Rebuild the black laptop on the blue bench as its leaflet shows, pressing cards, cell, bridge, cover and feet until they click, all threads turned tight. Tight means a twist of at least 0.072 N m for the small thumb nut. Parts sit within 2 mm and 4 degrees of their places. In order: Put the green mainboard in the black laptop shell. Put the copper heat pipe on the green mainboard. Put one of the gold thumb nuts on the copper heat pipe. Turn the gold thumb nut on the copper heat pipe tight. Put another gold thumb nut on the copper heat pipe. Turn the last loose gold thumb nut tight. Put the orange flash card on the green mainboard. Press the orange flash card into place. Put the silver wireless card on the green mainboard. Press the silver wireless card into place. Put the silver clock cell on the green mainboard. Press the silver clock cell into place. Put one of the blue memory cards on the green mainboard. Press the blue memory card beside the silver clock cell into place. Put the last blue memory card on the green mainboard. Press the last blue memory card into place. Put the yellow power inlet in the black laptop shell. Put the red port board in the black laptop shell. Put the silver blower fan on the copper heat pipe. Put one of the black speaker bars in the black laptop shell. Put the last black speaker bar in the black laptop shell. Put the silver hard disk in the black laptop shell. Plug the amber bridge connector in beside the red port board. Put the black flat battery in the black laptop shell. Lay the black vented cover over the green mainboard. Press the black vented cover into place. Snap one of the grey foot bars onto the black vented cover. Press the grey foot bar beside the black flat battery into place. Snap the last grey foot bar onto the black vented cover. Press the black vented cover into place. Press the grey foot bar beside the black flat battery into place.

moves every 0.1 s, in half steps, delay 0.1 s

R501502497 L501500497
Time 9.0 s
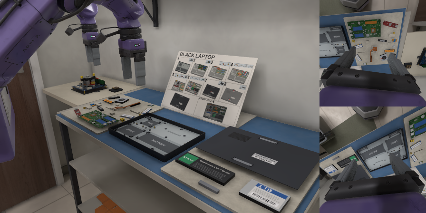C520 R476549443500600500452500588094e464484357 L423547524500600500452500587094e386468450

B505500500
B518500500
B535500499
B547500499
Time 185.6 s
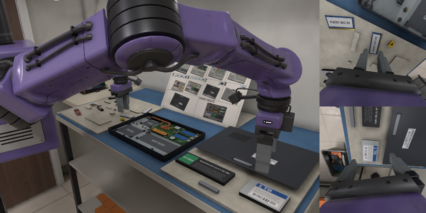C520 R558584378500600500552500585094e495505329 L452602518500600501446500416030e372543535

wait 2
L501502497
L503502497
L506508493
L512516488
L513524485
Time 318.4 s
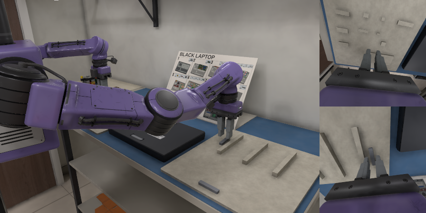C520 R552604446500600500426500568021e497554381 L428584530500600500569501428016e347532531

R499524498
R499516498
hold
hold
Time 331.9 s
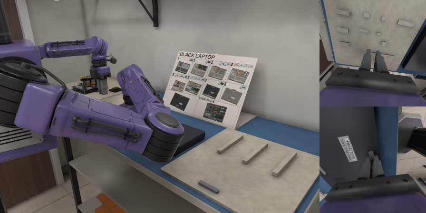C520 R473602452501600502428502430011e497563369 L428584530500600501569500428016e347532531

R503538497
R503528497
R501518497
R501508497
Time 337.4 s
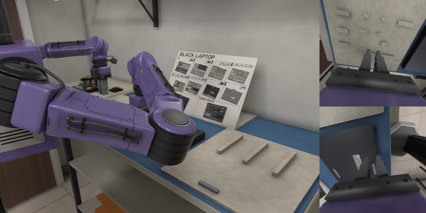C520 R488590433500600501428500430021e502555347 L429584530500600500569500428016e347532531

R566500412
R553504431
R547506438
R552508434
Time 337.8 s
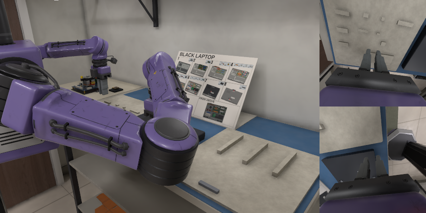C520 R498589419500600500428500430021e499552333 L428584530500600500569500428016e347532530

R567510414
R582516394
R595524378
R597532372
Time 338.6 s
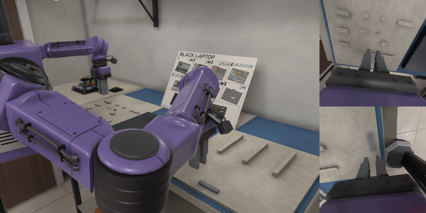C520 R522596389500600500428500430021e488546309 L428584530500600500569501428016e347532530

R511532484
hold
hold
hold
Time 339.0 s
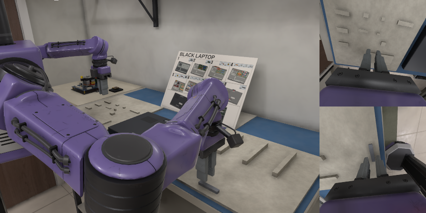C520 R524600386500600500428500430021e487546309 L428584530500600500569500428016e347532531

hold
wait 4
R504512494
R507522490
R510530487
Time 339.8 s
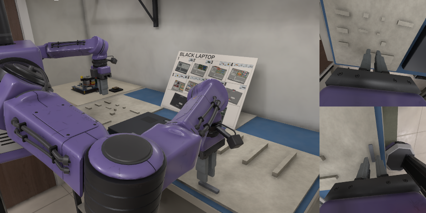C520 R524601386500600500428500430021e487546309 L428584530500600500569501428016e347532531

R510534489
R508534492
R505530496
R503520497
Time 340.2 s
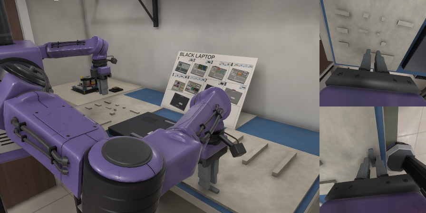C520 R526606384500600500428500430021e487547308 L428584530500600500569501428016e347532531

hold
hold
hold
R501504497500500500479
hold
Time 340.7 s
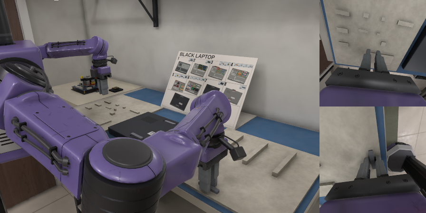C520 R526607384500600500428500430021e487548308 L428584530500600500569501428016e347532530

hold
hold
R502502499
R502494499
R500480500
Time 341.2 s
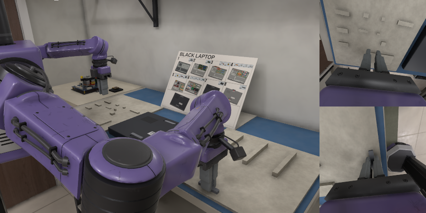C520 R526607384500600500428500430011e487548308 L428584530500600500569501428016e347532530

R499460507
R495442519
R491440550
R483448582
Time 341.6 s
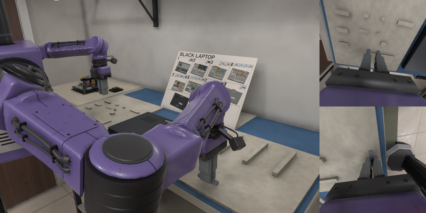C520 R525599387500600500428500430011e488546310 L428584530500600500569501428016e347532531

R476458615
R472464637e565528629
R467470650e563522645
R465476655e555516655
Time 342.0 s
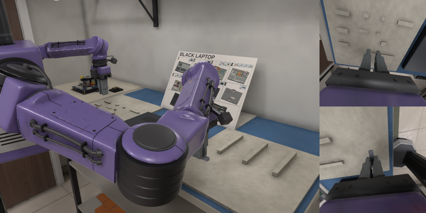C520 R521592407500600500428500430011e497550325 L429584530500600501569501428016e347532531

R465482655e545508662
R467488650
R473492632
R476498611
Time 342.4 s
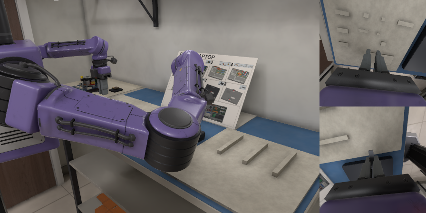C520 R516589431500600499428499430011e503551348 L428584530500600500569501428016e347532531

R481500582
R487502565
R487502565
R483504582501500502500
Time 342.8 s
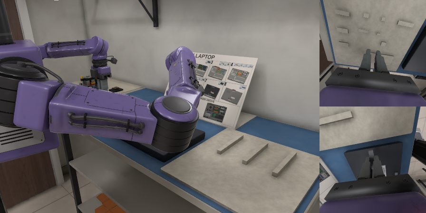C520 R513589443500600500428500430011e503551357 L428584530500600500569501428016e347532531

R477508608
R473512632
R469518644
R469524643
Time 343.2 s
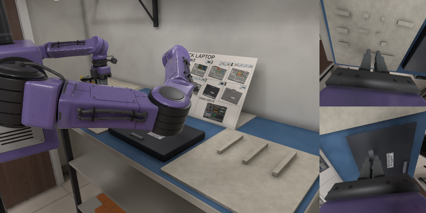C520 R509590463499600499428498430011e500549379 L428584530500600500569501428016e347532531

R470532622
R477536597
R485540561
R492538532
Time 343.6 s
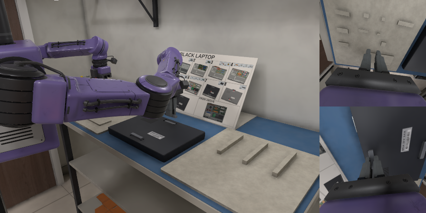C520 R505595481499600499428499430011e491548397 L428584530500600500569501428016e347532531

R498528510
R501516502
hold
hold
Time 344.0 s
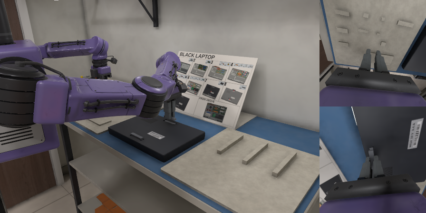C520 R505598483499600500428499430011e489549398 L429584530500600500569501428016e347532531

hold
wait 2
R499502494
hold
hold
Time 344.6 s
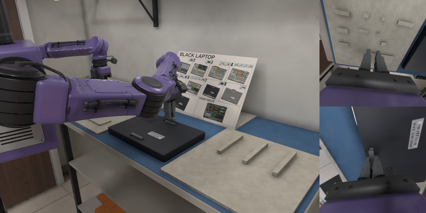C520 R504598483499600500428499430011e489549398 L428584530500600500569501428016e347532531

hold
R499506494
R499512494
R499516494
R499518494
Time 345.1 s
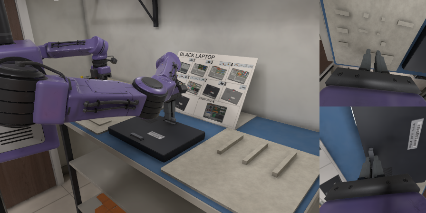C520 R504599482499600500428499430011e489550398 L428584530500600500569501428016e347532531

R500518496
R500516496
hold
hold
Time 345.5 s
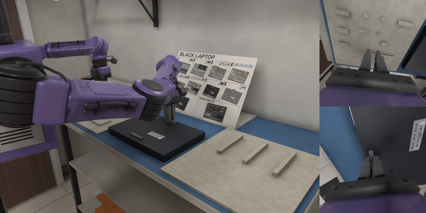C520 R505602482499600500428499430011e489551397 L429584530500600500569501428016e347532531

R498504496
hold
R498504496500500500500
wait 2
R500512496
R500520496
R500528496
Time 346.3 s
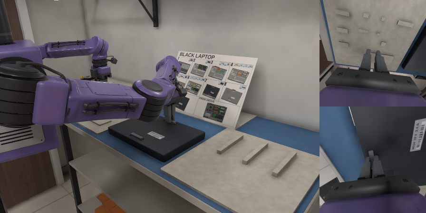C520 R505602482500600500428500430011e489551397 L428584530500600500569501428016e347532531

R500534496
hold
hold
R498524496
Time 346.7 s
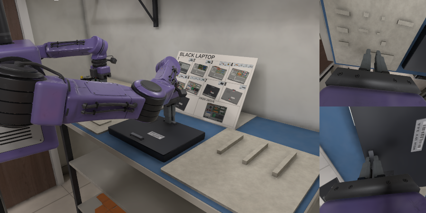C520 R505602482501600501428501430011e489552398 L428584530500600501569501428016e347532531

R498514496
R498506496
R498498496
R499496494
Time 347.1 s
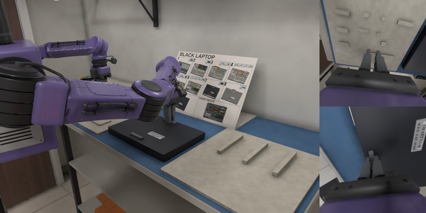C520 R505602482500600500428500430011e489551398 L428584530500600500569501428016e347532531

hold
hold
R498498496
hold
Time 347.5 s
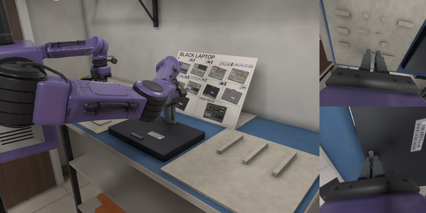C520 R505602482500600500428500431011e489551397 L429584530500600500569501428016e347532531

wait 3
R498504496
R498506496
hold
R499504494500500500500
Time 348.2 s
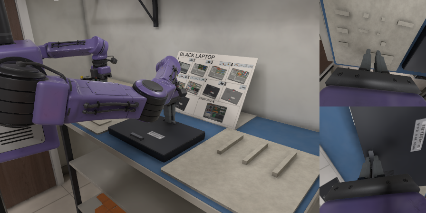C520 R505602482500600500428500430011e489551397 L429584530500600500569501428016e347532531

hold
hold
hold
hold
R498504496500500500540
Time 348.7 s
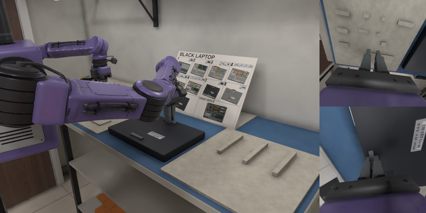C520 R505602482500600500428500430011e489551397 L428584530500600500569501428016e347532531

R498504496500500500540
R498502496500500500540
R500502496500500500518
hold
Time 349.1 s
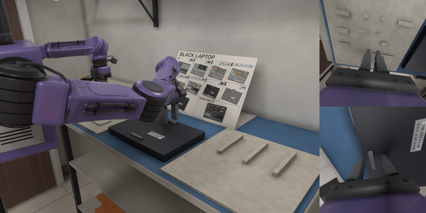C520 R504602482500600500428500430067e489552397 L428584530500600500569501428016e347532531

hold
R501496497
R498488496
R487482486
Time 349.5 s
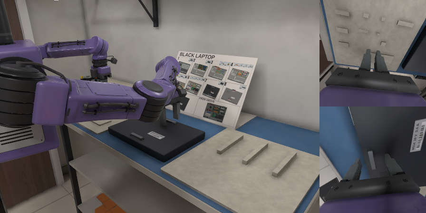C520 R504602482500600500428500430069e489551397 L429584530500600500569501428016e347532531

R470486467
R450492446e517522464
R434498429
R430502426
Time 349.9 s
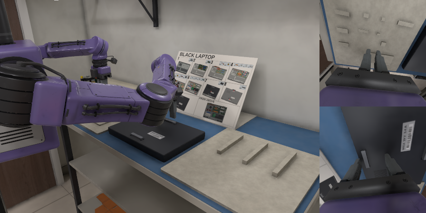C520 R499599477501600500428501430069e492552392 L429584530500600500569500428016e347532531

R436504434
R452510449
R471518469
R486522482
